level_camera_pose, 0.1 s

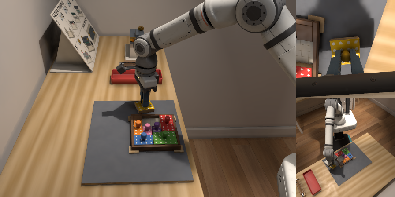R 9 598 875, 0 100 0, -32 0 95, 16. Camera 639, 2 55 83, 100 -4 0
R502649469500600500468500595016

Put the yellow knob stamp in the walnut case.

R502648469500600500468500595000
